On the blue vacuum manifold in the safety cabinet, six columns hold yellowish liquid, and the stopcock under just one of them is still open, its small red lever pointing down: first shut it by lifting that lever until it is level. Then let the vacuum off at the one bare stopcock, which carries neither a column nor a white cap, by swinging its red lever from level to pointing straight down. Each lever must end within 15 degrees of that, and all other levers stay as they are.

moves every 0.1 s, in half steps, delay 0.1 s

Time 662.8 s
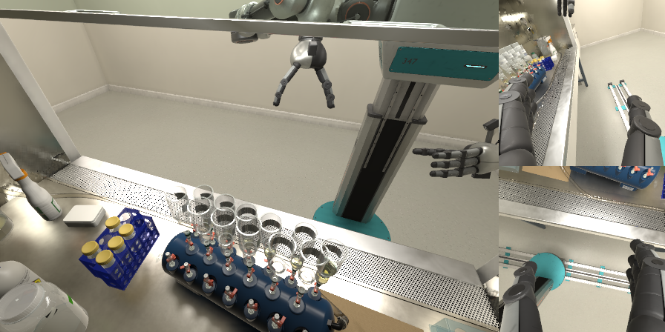C539 R538563393495593463400498508126t500425645i523574647m500574647r477574647e495530480 L621592366407521529535535587126t500576645i523426647m500426647r477426647e758565347

hold
Li500498499r500498499
Li500490495r500490495
Li500486493r500486493
Li500480489r500480489
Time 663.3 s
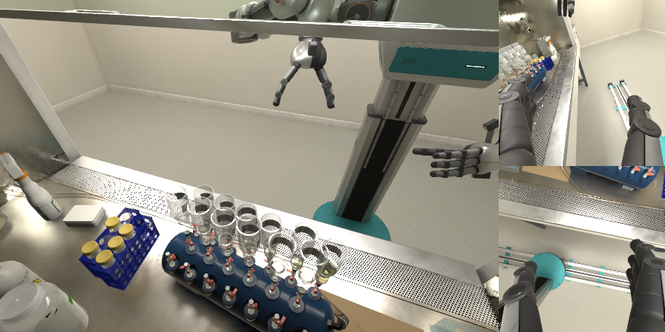C539 R538563393495593463400498508126t500425645i523574647m500574647r477574647e495530480 L621592366407521529535535587126t500576645i523421644m500426647r477421644e758565347

Li500485491r500485491
Li500487491r500487491
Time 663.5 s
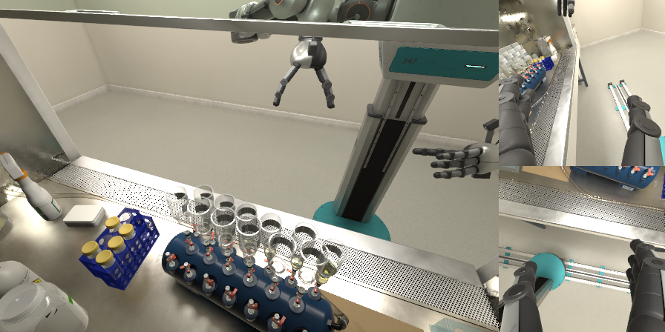C539 R538563393495593463400498508126t500425645i523574647m500574647r477574647e495530480 L621592366407521529535535587126t500576645i523409638m500426647r477409638e758565347

Li500491492r500491492
hold
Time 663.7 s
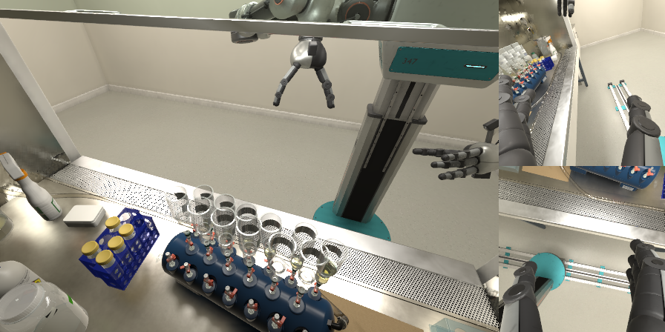C539 R538563393495593463400498508126t500425645i523574647m500574647r477574647e495530480 L621592366407521529535535587126t500576645i523403633m500426647r477403633e758565347

Lt500499500m500501500
L494502495t500494500m500506500
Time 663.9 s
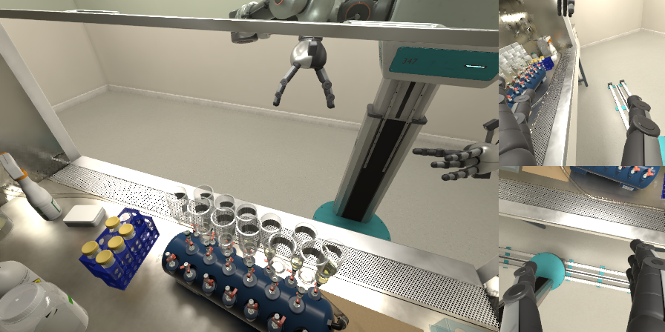C539 R538563393495593463400498508126t500425645i523574647m500574647r477574647e495530480 L621592366407521529535535587126t500576645i523399630m500426647r477399630e758565347

L486504489t500488500m500512500
L485502490t500488500i500499500m500512500r500499500
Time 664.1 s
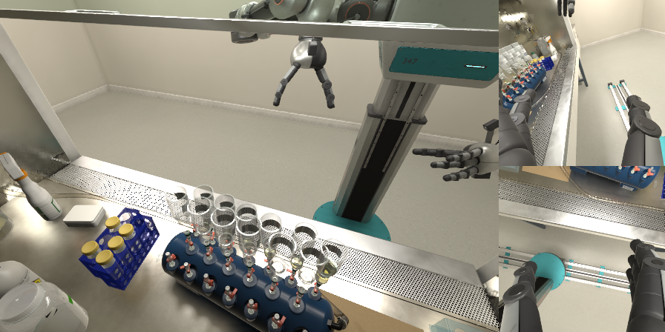C539 R538563393495593463400498508126t500425645i523574647m500574647r477574647e495530480 L620592366407521529535535587125t500572645i523398629m500430647r477398629e757565347

Lt500490500m500511500
L498500499t500492500m500511500
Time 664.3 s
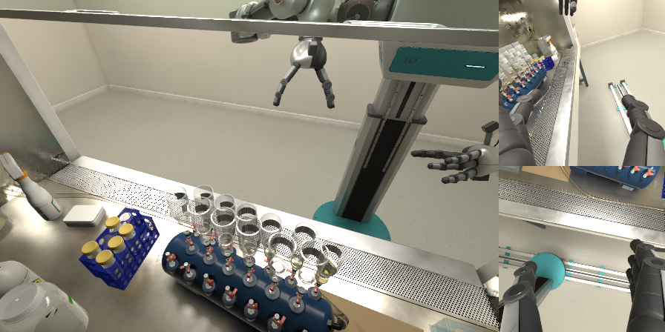C539 R537563392495593463400498508126t500425645i523574647m500574647r477574647e495530480 L619592365407521529535535587108t500564645i523397628m500438647r477397628e756565346

Lm500511500
Lt500494500m500511500
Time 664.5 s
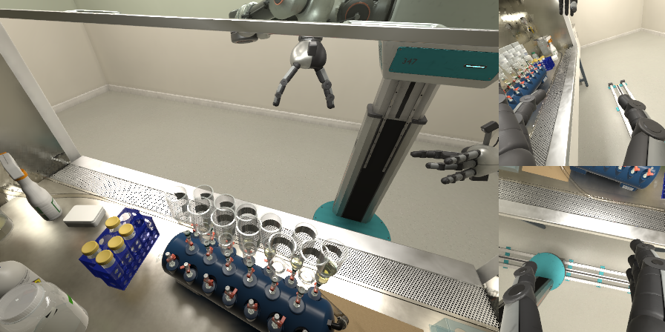C539 R537563393495593463400498508126t500425645i523574647m500574647r477574647e495530480 L619592365407521529535535587098t500560646i523397629m500445647r477397629e756565346

Lt500494499m500511498
Lt500492499m500511493
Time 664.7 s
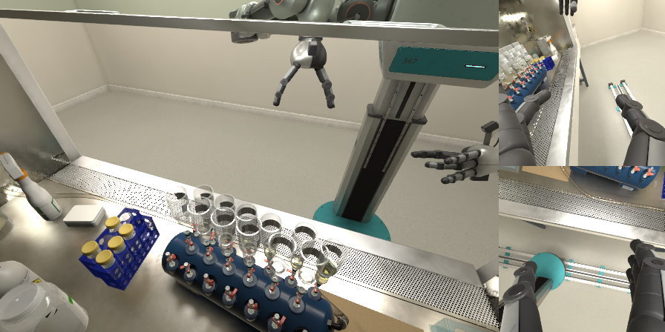C539 R538563393495593463400498508126t500425645i523574647m500574647r477574647e495530480 L619592365407521529535535587089t500557646i523397629m500451647r477397629e756565346

Lt500492499m500512488
Lt500491500m500512486
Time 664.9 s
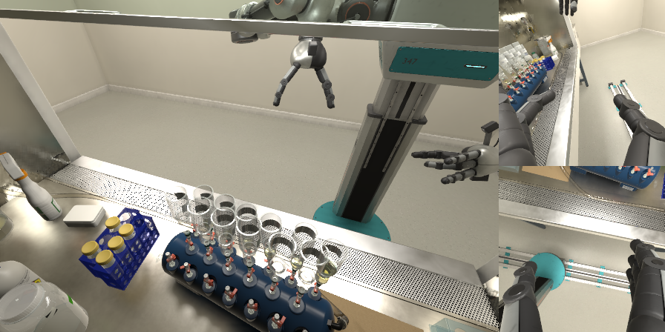C539 R537563392495593463400498508126t500425645i523574647m500574647r477574647e495530480 L619592365407521529535535587076t500553645i523397629m500459643r477397629e756565346

Lt500491497m500511490
Lt500491494m500511495
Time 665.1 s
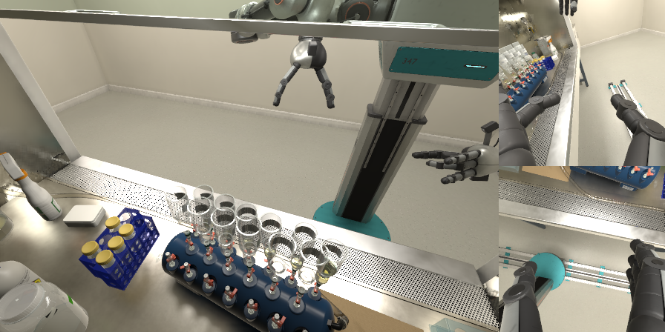C539 R538563393495593463400498508126t500425645i523574647m500574647r477574647e495530480 L619592365407521529535535587064t500549645i523397629m500467634r477397629e756565346

Lt500491490m500510498
Lt500490487m500511499
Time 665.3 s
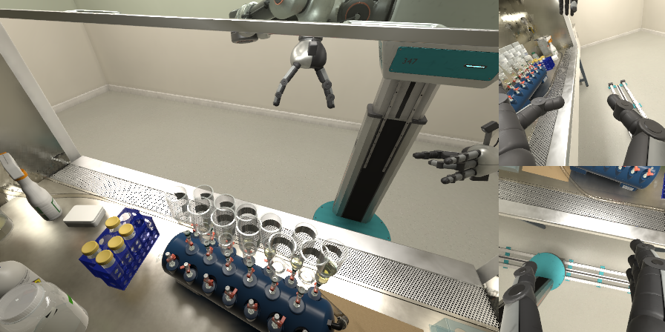C539 R538563393495593463400498508126t500425645i523574647m500574647r477574647e495530480 L619592365407521529535535587052t500543642i523397629m500473631r477397629e756565346

Lt500489489m500505500
Lt500490493m500505500 B500498500
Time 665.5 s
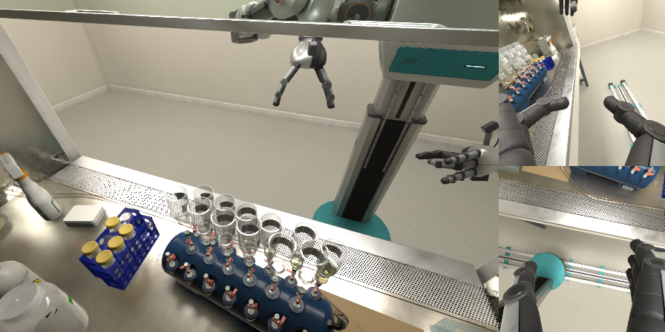C539 R538563393495593463400498508126t500425645i523574647m500574647r477574647e495530480 L619592365407521529535535587039t500536634i523397629m500479631r477397629e756565346

Lt500492497m500504500 B500493500
Lt500494499 B500485500
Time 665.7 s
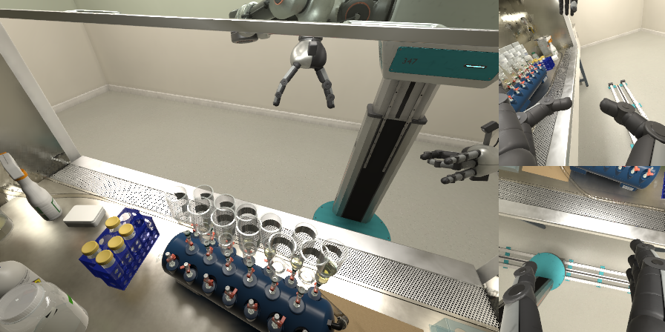C539 R537563393495593463400498508126t500425645i523574647m500574647r477574647e494530481 L619592365407521529535535587032t500530629i523397629m500481631r477397629e755565346

Lt500494500m500502500 B500477500
Lt500494500 B500469500
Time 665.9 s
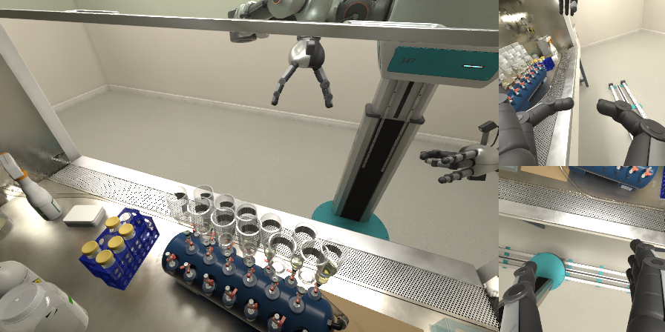C539 R534563394495593463400498508126t500425645i523574647m500574647r477574647e490530482 L615592366407521529535535587026t500527629i523397629m500483631r477397629e750565348

B500462500
Lt500495500 B500456500
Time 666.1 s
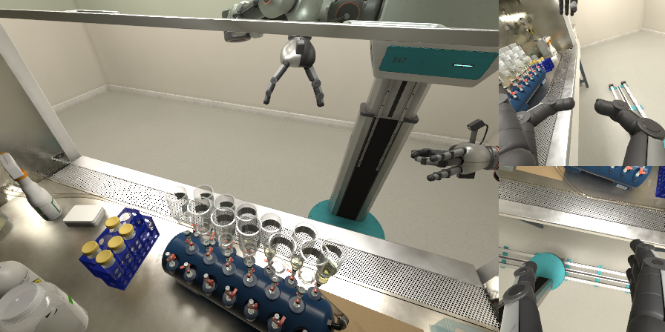C539 R527563396495593463400498508126t500425645i523574647m500574647r477574647e482530485 L608592368407521529535535587023t500524629i523397629m500483631r477397629e743565351

Lt500496500 B500451500
Lt500500499m500502499 B500446500
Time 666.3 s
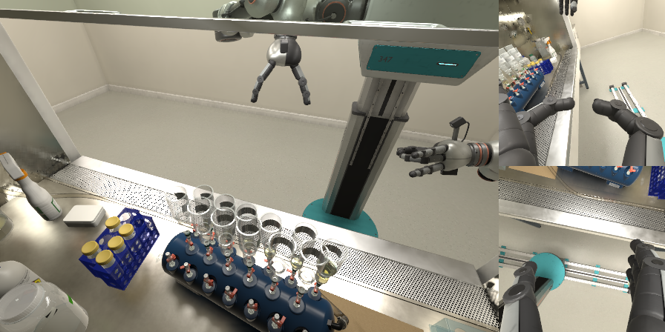C539 R517563400495593463400498508126t500425645i523574647m500574647r477574647e472530489 L599592372407521529535535587021t500522629i523397629m500483631r477397629e733565354

Lt500498498i500502502m500506497r500502502 B500441500
Lt500499500i500501500m500501500r500501500 B500437500
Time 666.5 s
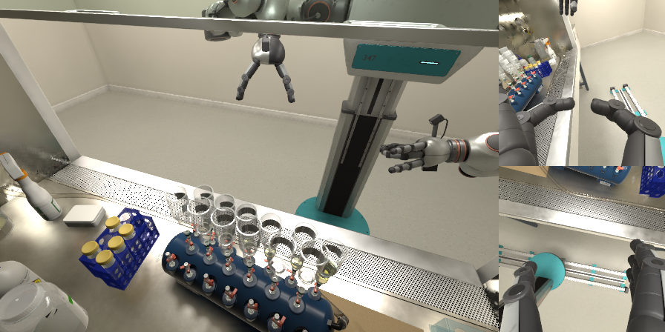C539 R506563404495593463400498508126t500425645i523574647m500574647r477574647e460530493 L587592376407521529535535587019t500521629i523397629m500484630r477397629e720565359

Lt500497500i500501501m500503499r500501501 B500434499
Lt500498501i500499499m500497502r500499499 B500432499
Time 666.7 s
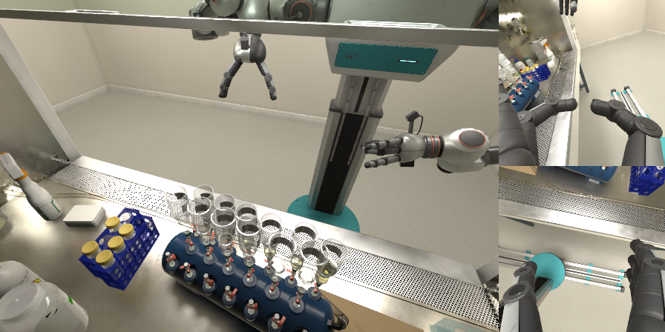C539 R492563409495593463400498508126t500425645i523574647m500574647r477574647e447530498 L574592381407521529535535587016t500520628i523399631m500486629r477399631e707565364

Li500497497m500497501r500497497 B500430500
B500429500
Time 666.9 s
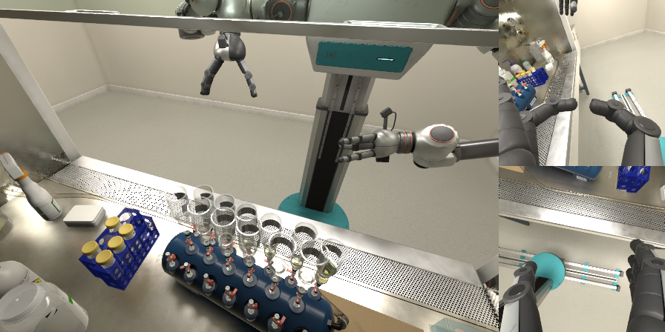C539 R478563415495593463400498508126t500425645i523574647m500574647r477574647e432530504 L559592387407521529535535587015t500519629i523399631m500486630r477399631e692565369

B500429500
Li500497497r500497497 B500431500
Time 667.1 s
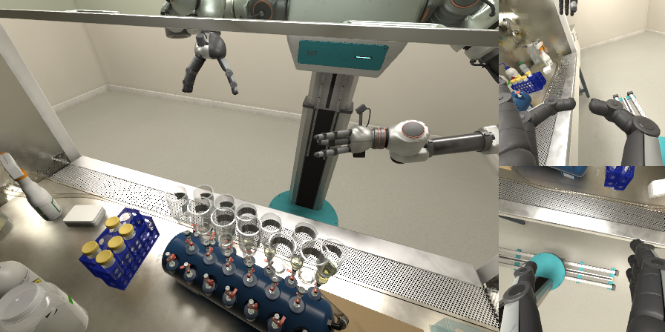C539 R463563420495593463400498508126t500425645i523574647m500574647r477574647e417530509 L544592392407521529535535587017t500518629i523400631m500484630r477400631e678565374

B500433500
B500435500
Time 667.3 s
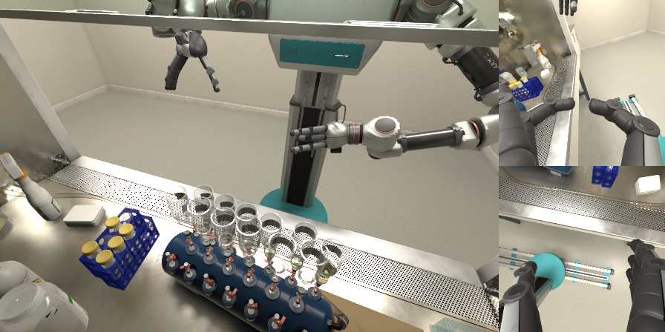C539 R449563425495593463400498508126t500425645i523574647m500574647r477574647e403530515 L530592397407522529535535587017t500518629i523400631m500484631r477400631e664565380

B500438500
B500442500
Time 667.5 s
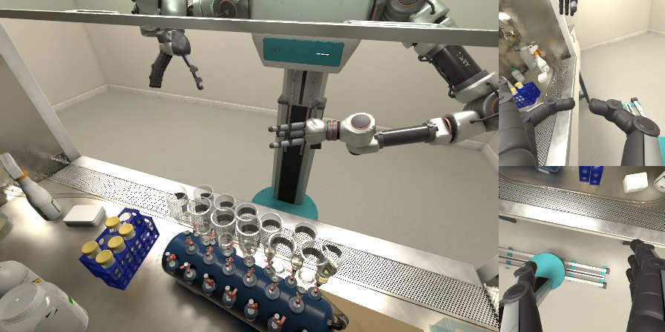C539 R435563430495593463400498508126t500425645i523574647m500574647r477574647e390530519 L517592402407521529535535587017t500518629i523400631m500484631r477400631e651565384

B501447500
B501452500
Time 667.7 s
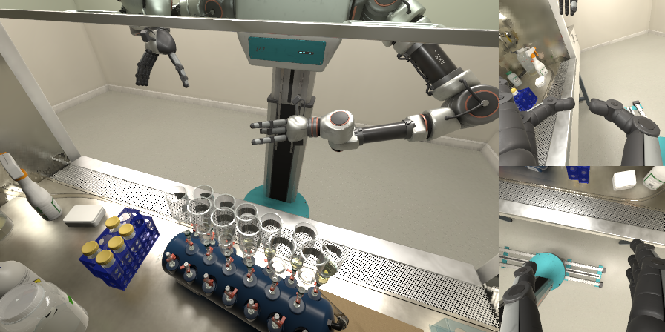C539 R423563435495593463400498508126t500425645i523574647m500574647r477574647e379530523 L505592407407522529535535587017t500518629i523400631m500484631r477400631e639565388

B499458499
B499465499
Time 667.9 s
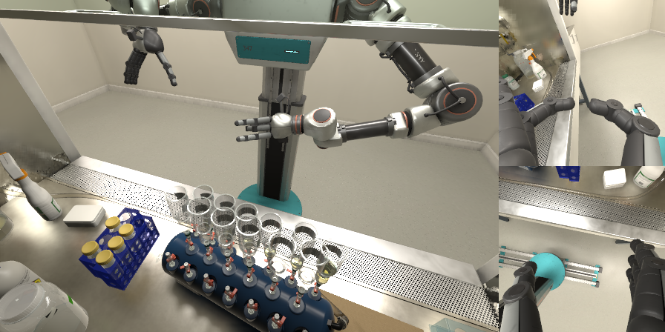C539 R414563438496593463400498508126t500425645i523574647m500574647r477574647e370530527 L495592410407522529535535587017t500518629i523400631m500484631r477400631e630565392

B501472500
B501479500
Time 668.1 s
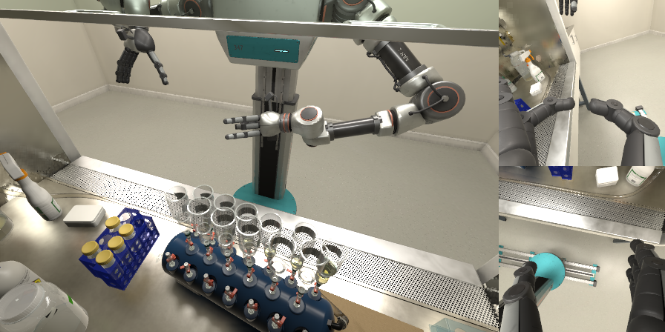C539 R407563441495593463400498508126t500425645i523574647m500574647r477574647e364530529 L488592413407522529536535587017t500518629i523400631m500484631r477400631e624565394

B500486500
hold
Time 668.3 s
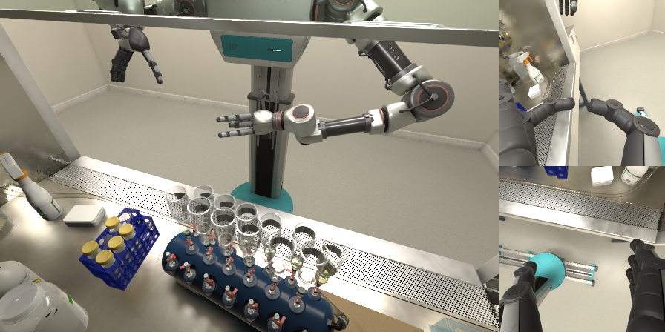C539 R403563442495593463400498508126t500425645i523574647m500574647r477574647e361531530 L484592414407522529536535587017t500518629i523400631m500484631r477400631e621565395

hold
hold
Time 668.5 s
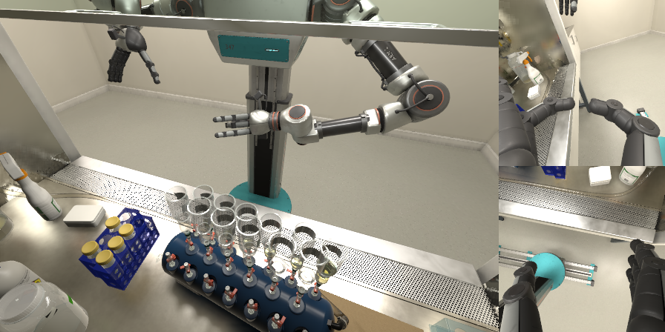C539 R402563442496593463400498508126t500425645i523574647m500574647r477574647e361531530 L483592414407522529536535587017t500518629i523400631m500484631r477400631e621565395

hold
hold
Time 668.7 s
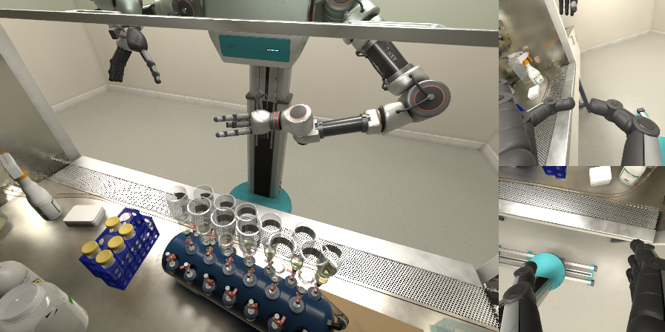C539 R403563442495593463400498508126t500425645i523574647m500574647r477574647e361530530 L484592414407521529535535587017t500518629i523400631m500484631r477400631e621565395

hold
hold
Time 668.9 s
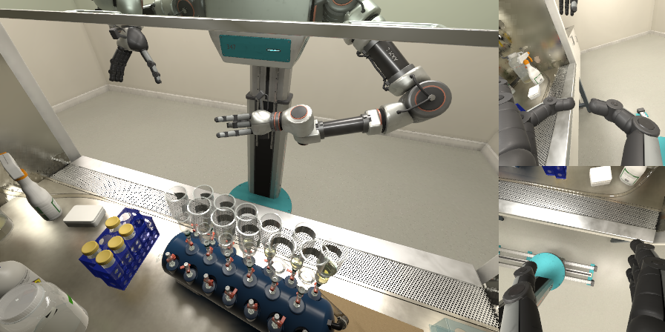C539 R403563442495593463400498508126t500425645i523574647m500574647r477574647e361530530 L484592414407521529535535587017t500518629i523400631m500484631r477400631e621565395

hold
hold
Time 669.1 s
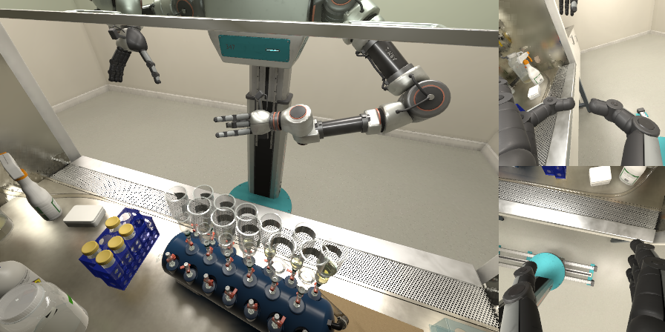C539 R403563442495593463400498508126t500425645i523574647m500574647r477574647e361530530 L484592414407522529536535587017t500518629i523400631m500484631r477400631e621565395

hold
hold
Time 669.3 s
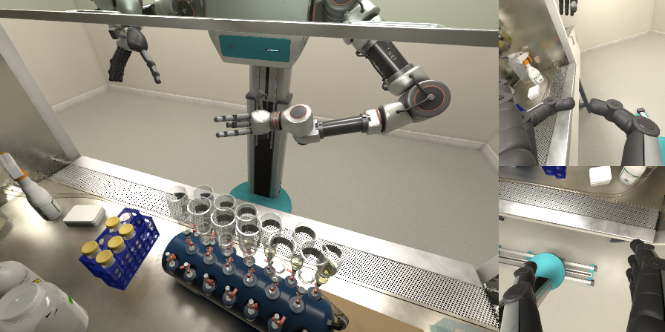C539 R403563442495593463400498508126t500425645i523574647m500574647r477574647e361530530 L484592414407521529535535587017t500518629i523400631m500484631r477400631e621565395

hold
L501500496502500501500
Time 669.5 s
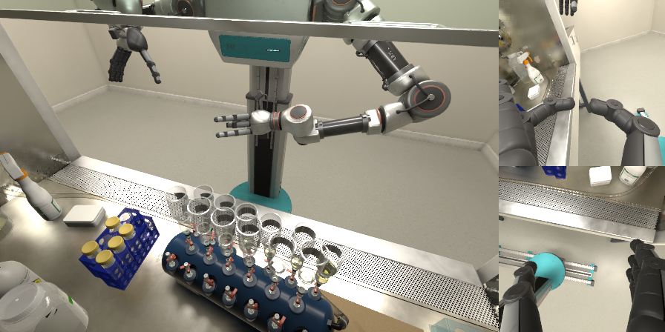C539 R403563442495593463400498508126t500425645i523574647m500574647r477574647e361530530 L484592414407521529535535587017t500518629i523400631m500484631r477400631e621565395

L502500491504500501500
L503500487507500501500e503494497
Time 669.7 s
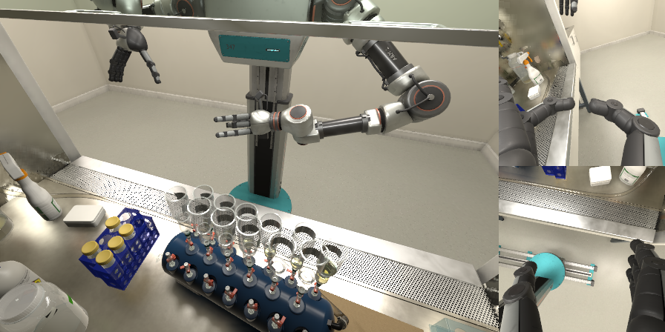C539 R403563442495593463400498508126t500425645i523574647m500574647r477574647e361530530 L484592414407521530535535587017t500518629i523400631m500484631r477400631e621565395

L504498480509500502500e502492494
L503496474512500505500e503492497
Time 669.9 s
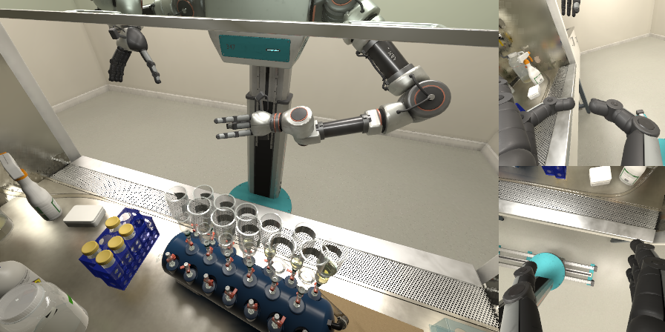C539 R403563442495593463400498508126t500425645i523574647m500574647r477574647e361530530 L484592412407519530535532588017t500518629i523400631m500484631r477400631e621564395

L504492467512498507500e504492498
L508490460514496509500e506492499
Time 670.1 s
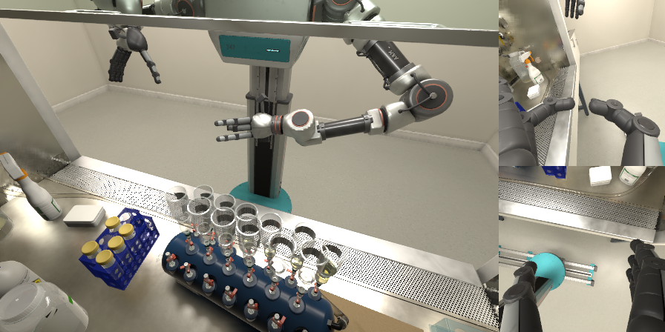C539 R403563442495593463400498508126t500425645i523574647m500574647r477574647e361530530 L485591409406516531535529589017t500518629i523400631m500484631r477400631e622563394

L507490451515494510500e507494498
L510490441517490514500e507492498
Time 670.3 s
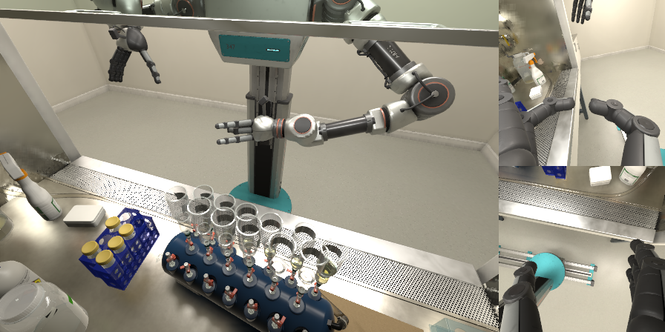C539 R403563442495593463400498508126t500425645i523574647m500574647r477574647e361530530 L486590404405511530532525591017t500518629i523400631m500484631r477400631e622563394

L512488432517486517500e508490499
L515486422519480518500e507490501
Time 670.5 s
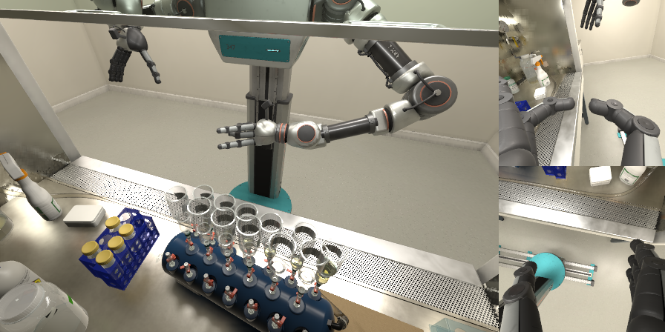C539 R403563442495593463400498508126t500425645i523574647m500574647r477574647e361530530 L487589397404504527527521594017t500518629i523400631m500484631r477400631e623561394

L520488410517474520500e509490502
L525490401515468520500e510490500
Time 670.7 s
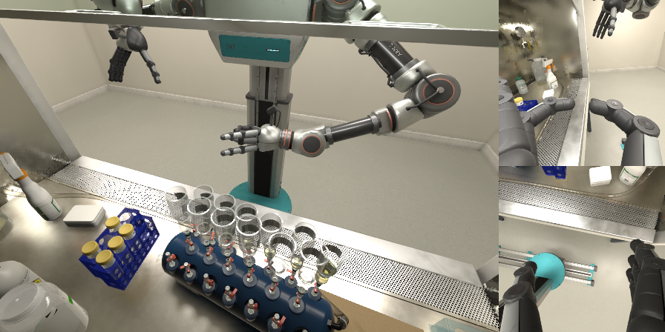C539 R403563442495593463400498508126t500425645i523574647m500574647r477574647e361530530 L489587388402495519519516597017t500518629i523400631m500483631r477400631e624560393

L531494393514464517500e510490500
L540500385514458517500e510490500
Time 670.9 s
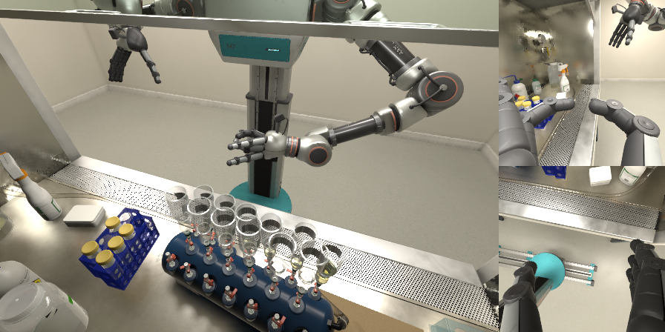C539 R403563442495593463400498508126t500425645i523574647m500574647r477574647e361530530 L492586376401487507506511599017t500518629i523400631m500483631r477400631e625558393

L549506382513452516500e510488500
L556514383511448512500e509490502
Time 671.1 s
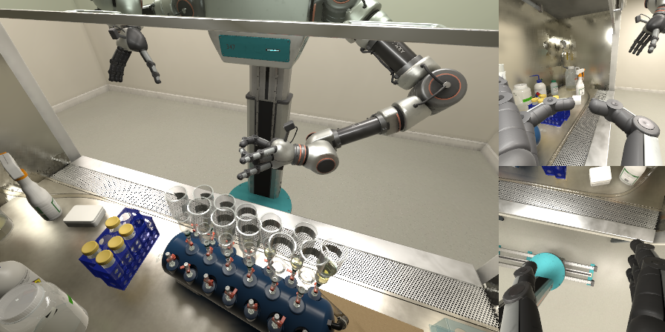C539 R403563442495593463400498508126t500425645i523574647m500574647r477574647e361530530 L497586363402481490489506599017t500518629i523400631m500483631r477400631e626557393

L566520386511446506500e509490502
L574526392510446503500e510490500
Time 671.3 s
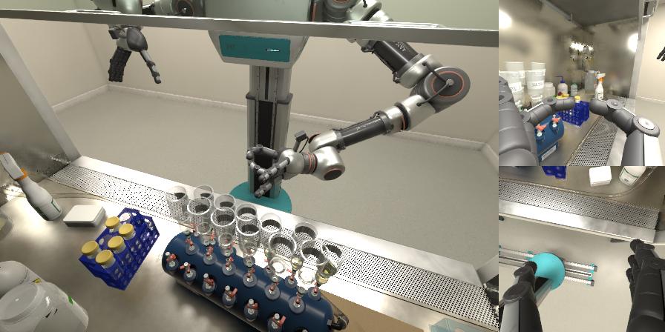C539 R403563442495593463400498508126t500425645i523574647m500574647r477574647e361530530 L503587350407478471470502595017t500518629i523400631m500483631r477400631e627556393

L577532400510446498500e508490499
L580536413511448493500e507490501
